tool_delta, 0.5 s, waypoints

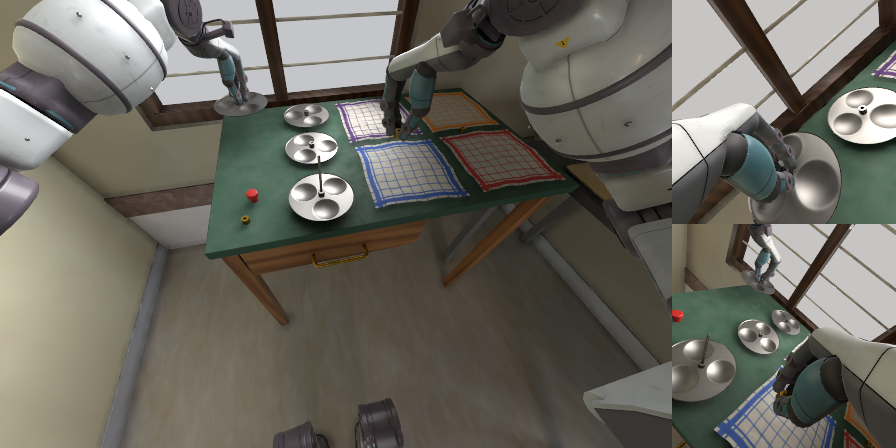R 128 250 418, 0 100 -1, -48 0 87, 6, tips 22 45 153, 33 70 155, 9 73 155. L -293 318 705, 0 100 1, -3 0 -100, 2, tips 22 -46 153, 35 -69 155, 9 -69 154. Base. Head -14 54. Camera 1228, 0 81 59, 100 0 0

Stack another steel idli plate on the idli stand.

R536509500500500500494t503516495i498492497m500492497 L506572474500500500498t502482494i497511496m499508496 B500500500
